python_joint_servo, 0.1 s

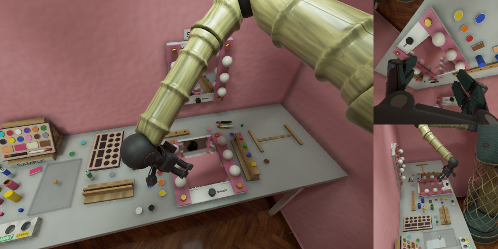R joints 103 37 48 128 79 89 5, 519 -236 1004, -3 -53 -85, 100 -8 1, 90. Torso joints 846. Camera 284 7 1541, 43 -55 -72, -79 -61 0
arm.servo_j([1.799, 0.646, 0.843, 2.230, 1.380, 1.554, 0.080])
arm.gripper.move(0.090)
torso.move(0.846)

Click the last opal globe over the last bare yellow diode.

arm.servo_j([1.809, 0.612, 0.865, 2.293, 1.404, 1.575, 0.121])
